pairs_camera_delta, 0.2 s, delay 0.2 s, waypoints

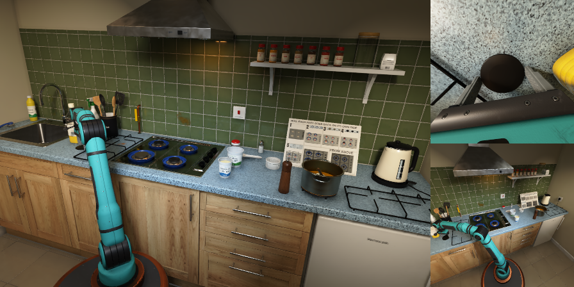R -902 17 1860, -3 94 35, -70 -27 66, 94. Base. Camera 720, 3 -93 -36

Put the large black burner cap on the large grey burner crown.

position x=+0 y=-11 z=-3 rotation rx=+0.6 ry=+0.4 rz=+0.3 grip=-13 | base forward=+0 left=+0 turn_left=+0.0
